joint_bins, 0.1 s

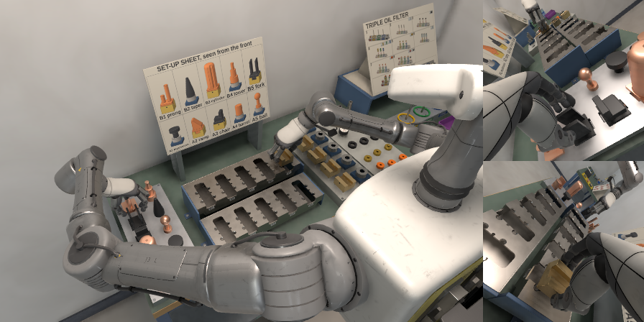R joints 33 44 -37 110 69 -66 -44, 610 -158 105, 26 -1 -97, 1 100 -1, 46, tips 13 19 134, 26 81 135, 7 82 135, -11 47 60. L joints 49 51 -44 62 106 -78 -82, 674 381 72, 0 0 -100, 0 100 0, 42, tips 14 -23 134, 26 -81 136, 7 -81 135, -11 -43 70. Torso joints 868. Base. Camera -81 415 975, 61 -35 -71, -50 -86 0

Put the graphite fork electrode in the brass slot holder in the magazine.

128 128 128 127 128 129 127 77 128 128 128 128 128 128 128 128 128 128 128 128 128 127 128 126 127 128 126 106 128 131 129 128 128 128 128 128 129 128 128 128 128 128 128 128
